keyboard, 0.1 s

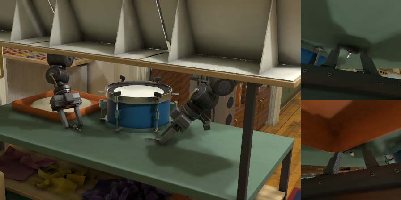R -281 550 1573, 37 77 -52, 81 0 58, 50. L 65 550 1452, -64 76 9, -14 0 -99, 51. Base. Camera 1386, 1 27 96, 100 -3 0

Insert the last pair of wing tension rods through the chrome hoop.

R> x40 L> x40
